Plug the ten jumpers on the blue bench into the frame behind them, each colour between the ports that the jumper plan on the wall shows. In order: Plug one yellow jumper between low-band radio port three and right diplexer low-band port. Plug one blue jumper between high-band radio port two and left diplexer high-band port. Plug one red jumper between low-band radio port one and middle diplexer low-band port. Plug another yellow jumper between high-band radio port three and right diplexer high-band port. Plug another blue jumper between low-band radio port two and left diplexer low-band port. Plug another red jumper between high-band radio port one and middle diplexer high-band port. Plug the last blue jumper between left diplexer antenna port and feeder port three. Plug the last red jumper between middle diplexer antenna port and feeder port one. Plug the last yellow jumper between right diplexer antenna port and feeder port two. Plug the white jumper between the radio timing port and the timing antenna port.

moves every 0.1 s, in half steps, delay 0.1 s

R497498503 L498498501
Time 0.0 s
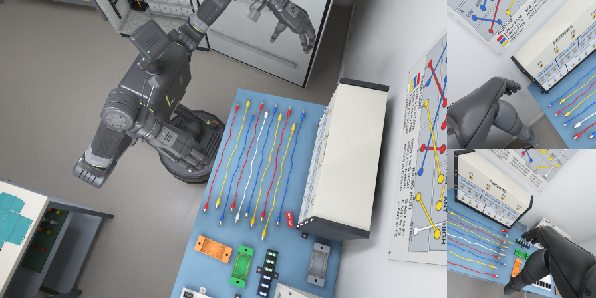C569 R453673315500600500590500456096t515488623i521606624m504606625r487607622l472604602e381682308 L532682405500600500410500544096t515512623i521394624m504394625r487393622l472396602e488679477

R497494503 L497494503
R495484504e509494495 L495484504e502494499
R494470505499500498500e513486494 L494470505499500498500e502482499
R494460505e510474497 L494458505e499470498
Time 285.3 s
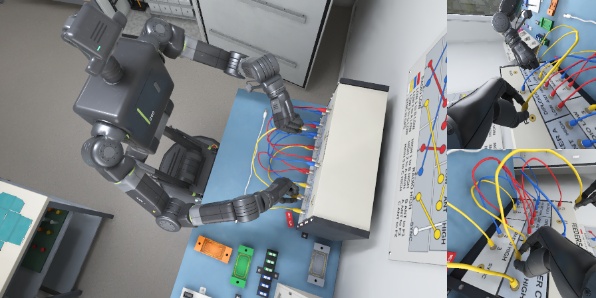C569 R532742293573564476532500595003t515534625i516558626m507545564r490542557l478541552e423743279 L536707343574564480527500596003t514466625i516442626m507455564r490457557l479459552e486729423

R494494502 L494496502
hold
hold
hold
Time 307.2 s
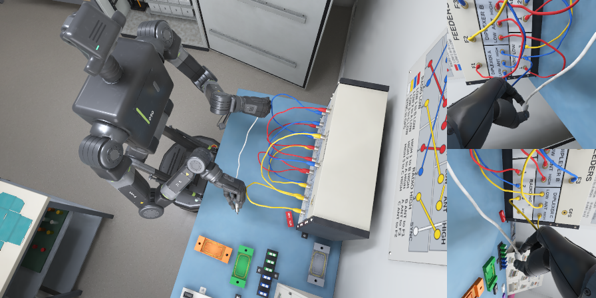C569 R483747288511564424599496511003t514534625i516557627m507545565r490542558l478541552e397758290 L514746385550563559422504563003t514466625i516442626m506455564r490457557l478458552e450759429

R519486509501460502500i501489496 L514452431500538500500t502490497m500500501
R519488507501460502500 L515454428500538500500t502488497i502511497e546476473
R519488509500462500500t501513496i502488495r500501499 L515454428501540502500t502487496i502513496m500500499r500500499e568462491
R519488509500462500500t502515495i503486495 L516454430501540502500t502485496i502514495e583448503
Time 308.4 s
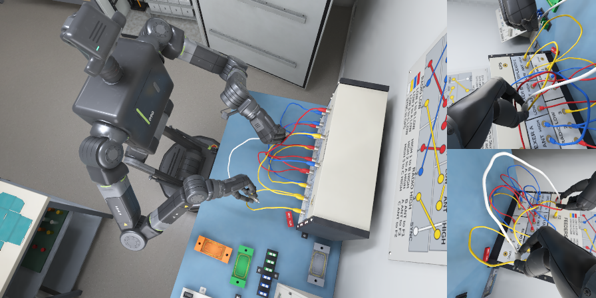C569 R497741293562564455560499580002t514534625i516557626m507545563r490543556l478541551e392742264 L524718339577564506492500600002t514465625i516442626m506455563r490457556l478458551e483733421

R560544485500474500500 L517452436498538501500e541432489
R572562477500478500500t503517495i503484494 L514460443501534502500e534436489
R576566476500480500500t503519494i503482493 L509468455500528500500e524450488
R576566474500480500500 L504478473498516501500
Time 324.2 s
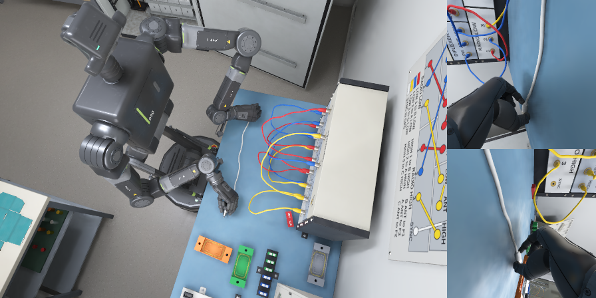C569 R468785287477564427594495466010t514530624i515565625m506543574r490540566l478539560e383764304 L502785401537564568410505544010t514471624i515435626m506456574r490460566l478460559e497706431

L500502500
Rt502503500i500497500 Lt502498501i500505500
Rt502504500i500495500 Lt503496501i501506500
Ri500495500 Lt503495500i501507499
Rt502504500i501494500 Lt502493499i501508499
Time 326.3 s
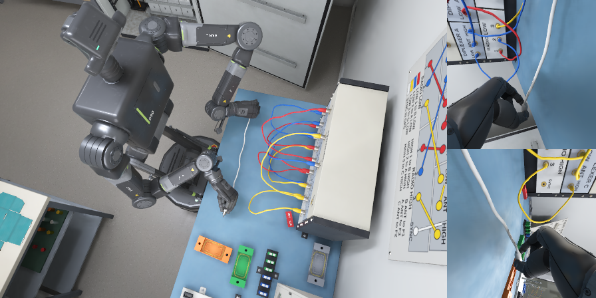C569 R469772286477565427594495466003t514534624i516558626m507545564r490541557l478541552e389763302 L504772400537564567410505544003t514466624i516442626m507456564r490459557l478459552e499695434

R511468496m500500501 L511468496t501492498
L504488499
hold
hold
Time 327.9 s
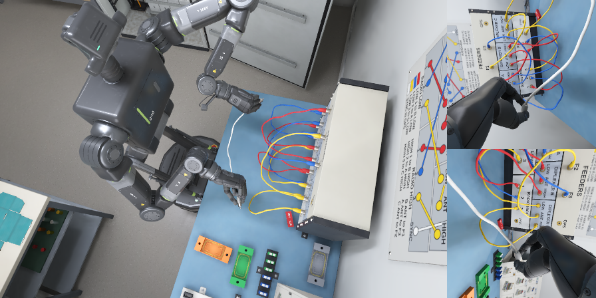C569 R485745291519563425598497522003t514533624i516558626m507545564r490542557l478542551e399758290 L505736382567563538449503586003t514466624i516442626m507456564r490457556l478459551e496665441

R518490503500460500500t501512497i502489496 L500428441501540502500t501490497i501510496e472440532
R518488503500460500500t501513496i502487495m500500499 L494426447500540500500t501488497i501511496m500499499e470444537
R518490503501460502500t502514495i502486494 L487426454500540500500t501487496i502513495e466450540
R520490504501460502500t503516494i503485494r500500499 L488430456501540502500t502485495i503514495e465456541
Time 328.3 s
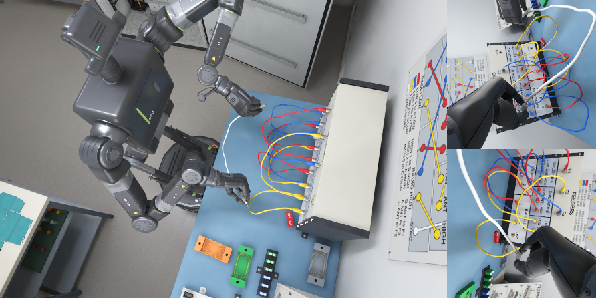C569 R489743292539563433587498549002t514534624i516557626m507545563r490543556l478542551e395754280 L505721370575563518475502597002t513466624i516442625m507455563r490457556l478459551e491652447

R520488502500460500500 L493432452501540502500t502484495i503515494e467460534
R520490502500458500500t502516495 L508442439501540502500
R520490502501460502500 L525452425501538502500r499499499
R523494501501460502500 L540462414501536502500t503484495
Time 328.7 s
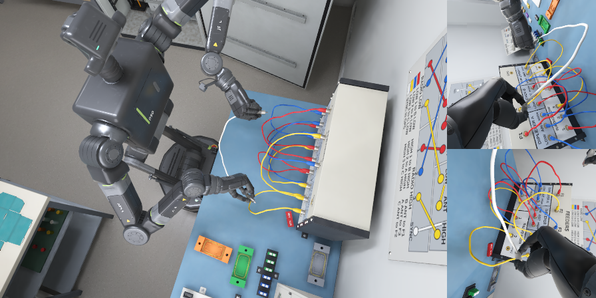C569 R494742293556563447569499572002t514534624i517557625m507545563r490543556l478542551e393747269 L505708357577564497504501600002t513466624i517443625m507455563r490457556l478459551e484643453

R531502499501462502500 L549472409500534500500
R545522490501468502500 L555484409500528500500e507484435
R560542483500472500500 L560494410500522500500
R571558478500476500500 L563508415500512500500
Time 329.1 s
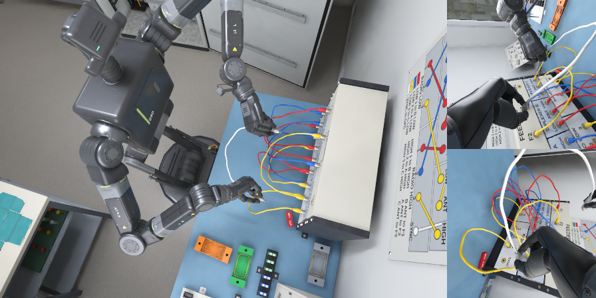C569 R503744292567564462549500587002t514534624i517557625m507545563r490543556l478542551e394739260 L515703337574564481526500597002t513466624i517443625m507455563r489457556l478459551e485639443

R576566474500478500500e542496508 L563520421
R578568475500480500500 L552524439
R574566476500482500500t503515495i502484494 L537516459
R562554483500488500500 L517510482
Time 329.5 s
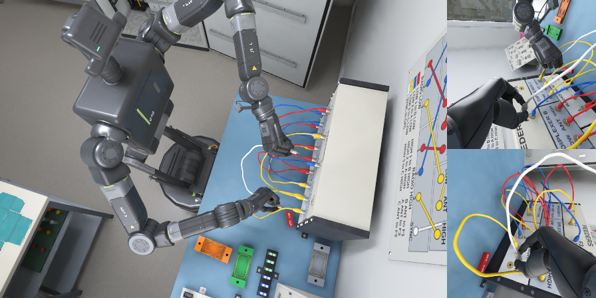C569 R521760286572565474534500594002t514534624i517557625m507545563r490543556l478542551e405737262 L528707321573564478529500596002t513466624i517443625m507455563r489457556l478459551e488641424

R547542489500492500500 Lt504489497i501510497l500499499
R530526495 L497498505t503493498i500506498
R518516496t502513496i501486495 Lm500500501r500501500l501500500
R508506499t501508498i500491497 L499498503500502500500r500501501l501501501
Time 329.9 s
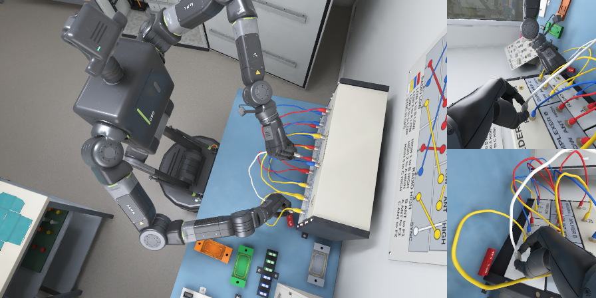C569 R529767284573565477530500595002t514534624i517557626m507545563r490543556l478542551e411737265 L529707320573564478529500596003t514466624i516442626m507455563r489457556l478458551e488641423

Rt501507498i500492497m500500501 Lm500501501
Rr500500501
hold
Rt502508498m500500501
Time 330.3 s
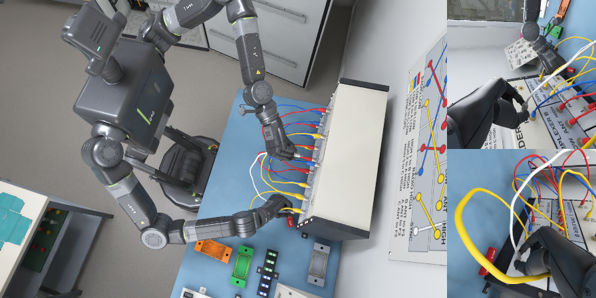C569 R530767284573565477530500595003t514533624i516557625m507545563r490543557l478542551e412738266 L529707320573564477530500595002t515466624i516441626m507456564r490458557l478459552e488641423

hold
R497496503 L497498505
L498498507
R497496503
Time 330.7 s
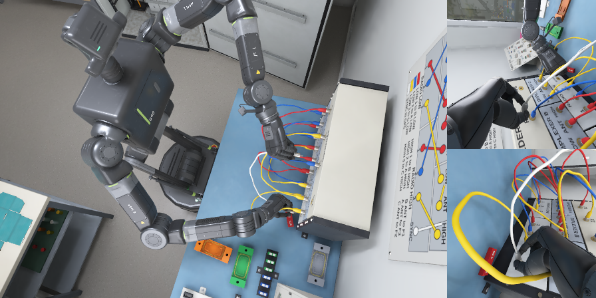C569 R529767284573565477530500595003t515533624i516557625m507545564r490543557l478542551e412738266 L529707321573564477530500595002t515466624i516441626m507456564r490458557l478459552e488641424

hold
hold
hold
R501496502 Lt500493498i501508497
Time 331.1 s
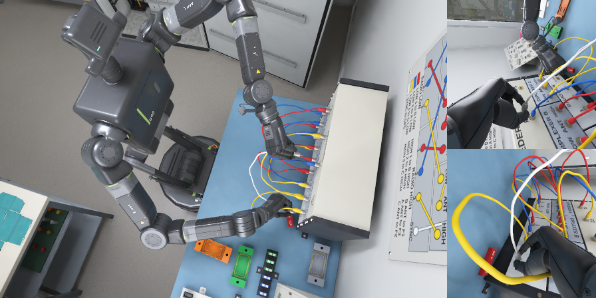C569 R529767284573565477530500595003t515533624i516557625m507545564r490543557l478542551e412738266 L529707321573564477530500595002t515466624i516441626m507456564r490458557l478459552e488641424

R506496500500498500500
R511496501
R515496500501498502500
R515496500501498502500
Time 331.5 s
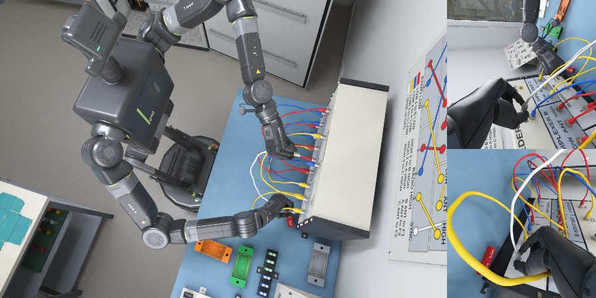C569 R531767284573565478529500596003t515533624i516557625m507545564r490543557l478542551e415737266 L529707321573564477530500595002t514466624i516442625m507456564r490458557l478459552e488641424

R514496498
R512498498498500494500
R506498500495500483500t501509498i502491498
R502500499492500473500t501511497i502490497
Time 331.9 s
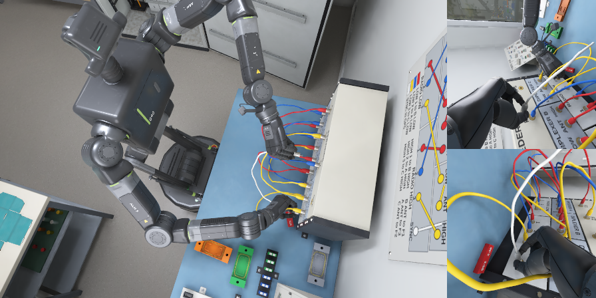C569 R534767283575563478529499596003t515533624i516557625m507545564r490543557l478542551e416737267 L529707321573564477530500595002t514466624i516442625m507456564r490458557l478459552e488641424

R499500498488502470500t501512496i502488496m500500499r500500499
R500498500489502472500t501514496i502486495
R502496499494500481500t501515495i502485494
Rt500517494i502483493 L499498503
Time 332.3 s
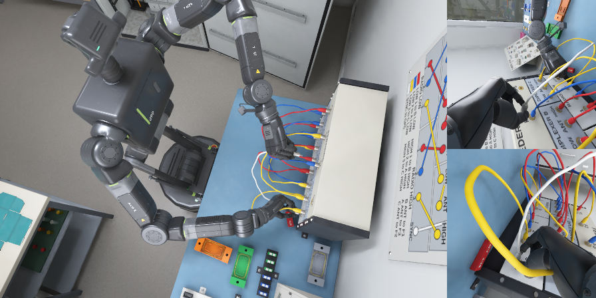C569 R534767283585545474529500596002t516533624i517557626m507545563r490543556l478542551e410742269 L529707321573564477530500595002t514466624i516442625m507456564r490458557l478459552e488641424

hold
hold
R501494497
hold
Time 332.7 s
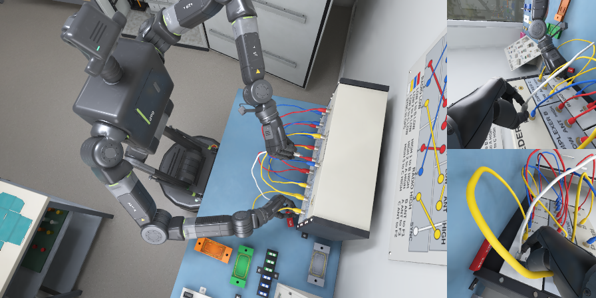C569 R534767283586545474529500596002t516534624i516557625m507545563r490543556l478542551e410742270 L529707321573564477530500595002t514466624i516442625m507456564r490458557l478459552e488641424

R503494497t501522492i504478491
R506494494t503533485i507468483
R510492493t503535483i507465480
R516492491t503535483
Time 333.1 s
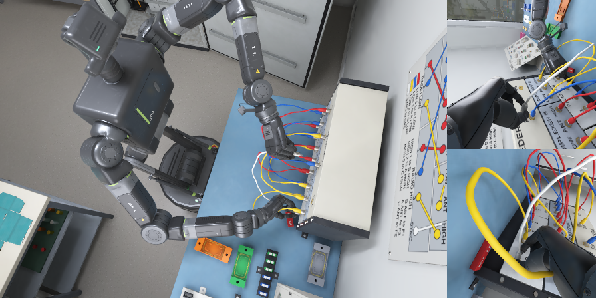C569 R534767283586545475528500596001t516534624i516557626m507545563r490543556l478542551e411742270 L529707321573564477530500595002t514466624i516442625m507456564r490458557l478459552e488641424

R522494489
R523494486
R523492486
hold
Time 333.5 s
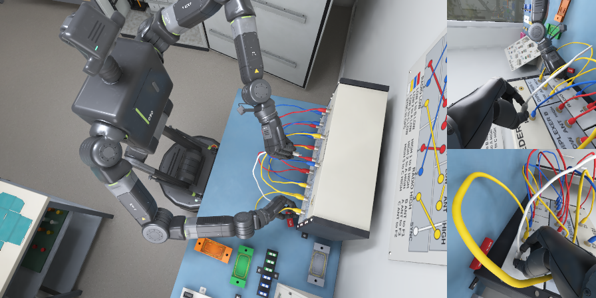C569 R535767282586545475528500596001t517535624i517557626m507545563r490543556l478542551e413742270 L528707321573564477530500595002t514466624i516442625m507456564r490458557l478459552e488641424

hold
R521494487
hold
hold
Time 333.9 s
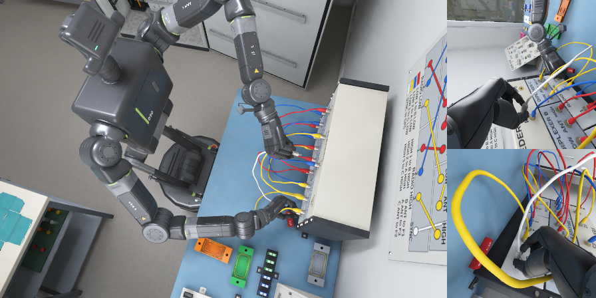C569 R535767282586545475528500596001t517535624i517557626m507545563r490543556l478542551e413742270 L528707321573564477530500595002t514466624i516442625m507456564r490458557l478459552e488641424

R523492486t503537481i507463478
R525492486t504539479i508461476
R527494485
R523496486
hold
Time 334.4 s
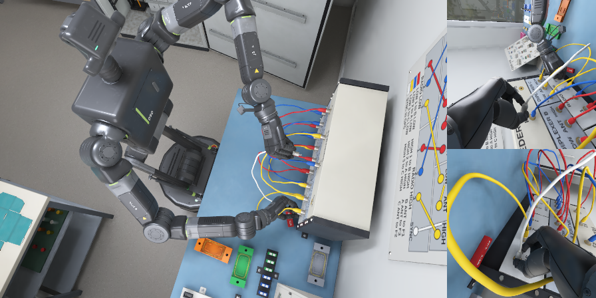C569 R536767282586545475528500596001t517535624i516557626m507545563r490543556l478542551e414741270 L528707321573564477530500595002t514466624i516442625m507456564r490458557l478459552e488641424

hold
R524496488
hold
Lt499492498i501507498
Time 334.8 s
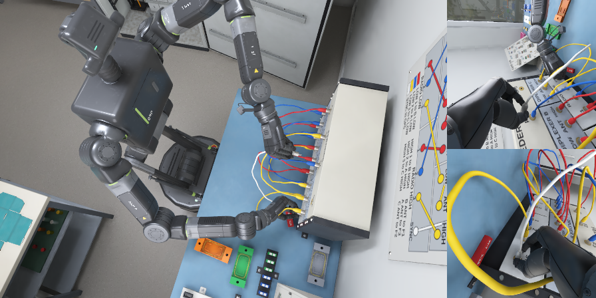C569 R536767282586545475528500596000t517536624i516558626m507545563r490543556l478542551e414741271 L528707321573564477530500595002t514466624i516442625m507456564r490458557l478459552e488641423

Rt503536481i508462477
R518496490t501530486i506467483
R513496494t501523491i505475489
R508496498t500509497i501490497 Lt502493498i501508498
